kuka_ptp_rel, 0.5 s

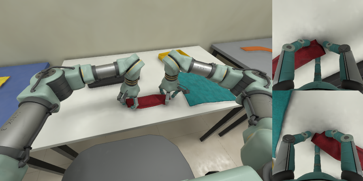R joints 76 48 -76 109 -147 127 104, 470 -274 17, 0 -12 -99, 1 99 -12, 47, tips 0 -29 146, 28 16 146, -29 16 146. L joints 85 2 -89 85 -138 120 131, 473 -46 17, 0 12 -99, 1 99 12, 43, tips 0 25 147, 29 -15 146, -28 -15 146. Torso joints 262. Base. Head -11 46. Camera 104 -17 498, 68 -13 -72, -19 -98 0

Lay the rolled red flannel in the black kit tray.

R: PTP_REL {A1 0.11, A2 -0.42, A3 -0.05, A4 0.10, A5 -0.07, A6 0.24, A7 0.37}
R: GRIP(33.8)
R: SET_thumb({thumb_x 0.0, thumb_y 6.5, thumb_z 1.0})
R: SET_index({index_x -3.7, index_y -2.0, index_z -0.9})
R: SET_middle({middle_x 5.0, middle_y -3.3, middle_z -0.2})
L: PTP_REL {A1 -0.02, A2 -0.52, A3 -0.02, A4 -0.52, A5 0.00, A6 -0.04, A7 0.03}
L: GRIP(27.2)
L: SET_thumb({thumb_x 0.0, thumb_y -8.2, thumb_z -0.2})
L: SET_index({index_x -4.8, index_y 2.7, index_z 0.1})
L: SET_middle({middle_x 5.3, middle_y 4.0, middle_z 0.1})
